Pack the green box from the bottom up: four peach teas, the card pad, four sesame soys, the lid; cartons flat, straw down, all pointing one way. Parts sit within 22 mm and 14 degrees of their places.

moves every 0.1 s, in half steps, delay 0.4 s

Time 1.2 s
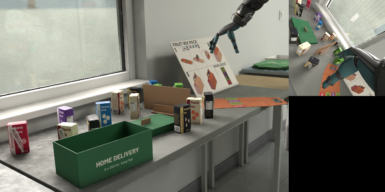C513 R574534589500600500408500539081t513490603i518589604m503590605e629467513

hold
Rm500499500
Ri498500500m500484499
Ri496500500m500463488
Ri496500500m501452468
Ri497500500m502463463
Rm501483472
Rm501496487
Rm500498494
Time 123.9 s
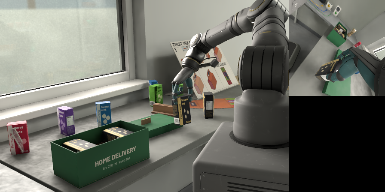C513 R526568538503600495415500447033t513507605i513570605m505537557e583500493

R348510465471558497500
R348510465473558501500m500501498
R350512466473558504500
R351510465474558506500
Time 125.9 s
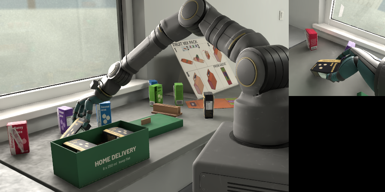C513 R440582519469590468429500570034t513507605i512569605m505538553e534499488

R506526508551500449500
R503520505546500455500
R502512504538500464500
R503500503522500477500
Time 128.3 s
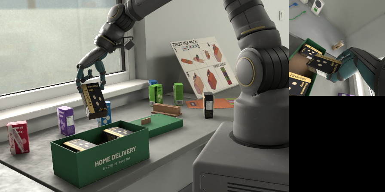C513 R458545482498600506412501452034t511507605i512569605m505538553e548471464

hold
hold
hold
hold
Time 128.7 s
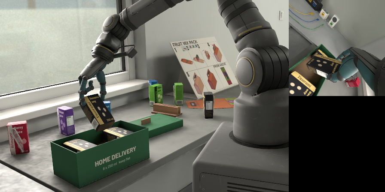C513 R460553477500600501429500430034t511507605i512569605m505538553e545476470

hold
hold
hold
R502498501
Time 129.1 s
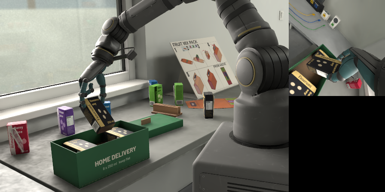C513 R460554476500600500429500429034t511507605i512569605m505538553e544477471

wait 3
R507502495500502500500
R512510492500504500500
R514530493
R507552498500504500500
R500572503
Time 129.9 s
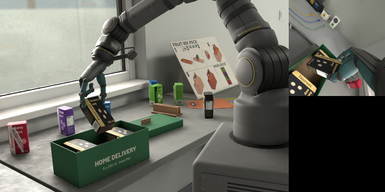C513 R460554477500600500429500429034t511507605i512569605m505538553e544477471

R496578505
R490566505
R487548502t503522497
R476524488
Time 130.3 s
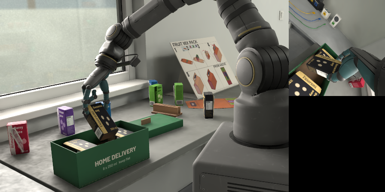C513 R462560476500600500428500431034t511507605i512569605m505538553e545477472

R468508473
R466498466
R472496471
R483496483
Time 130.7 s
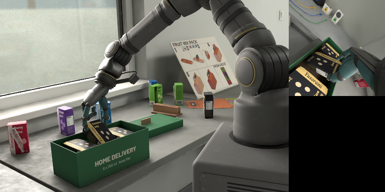C513 R460571476500600500427500431034t511507605i512569605m505538553e541482477

R492498494
R506500508
R517502520
R533502536
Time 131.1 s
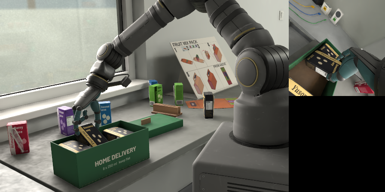C513 R455571471500600500427500431034t512507605i512569605m505538553e537483476

R543502545
R549500550
R548500546
R538502538
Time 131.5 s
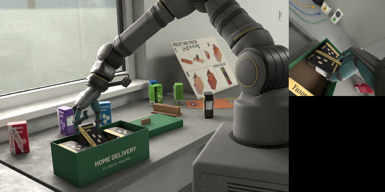C513 R456571472500600500427500431034t513507605i512569605m505538553e537483476

R528506529
R514512517t500522497
R505516510
hold
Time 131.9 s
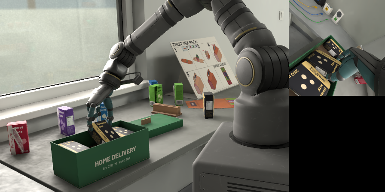C513 R464572480500600500427500431034t513507605i512569605m505538553e542483478

R499506502
hold
hold
R500504500t499517498i502483498
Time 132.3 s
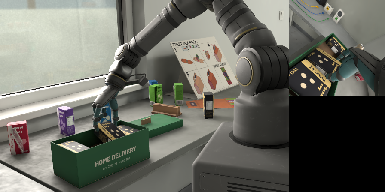C513 R467574483500600500427500431034t513507605i512569605m505538553e544483480

R500508500t500506500i501494500
Rt500499500i500501500
Rt500499500i500501500
Rt500498500i500501500
R500496500t500498500i500502500
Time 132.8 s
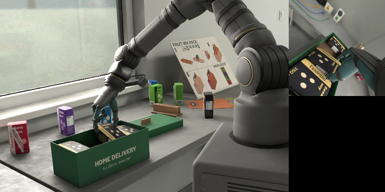C513 R466574484500600500427500431034t513507605i512569605m505538553e544484480

R500484500t500495500i500506500m500500501
R505470504500502500500m500499505
R523464525502516501500t500498500m500500505
R545468552504534501500i501501500m500500505
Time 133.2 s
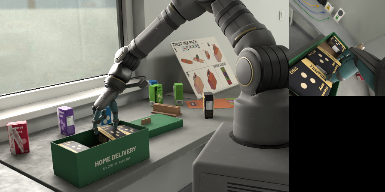C513 R466575484500600500427500431038t513505605i512572605m505538553e544484481

R568480577504554501500m500500505
R584488593506564502500m500499504
R592494602506570502500m500499503
R593496603506570502500
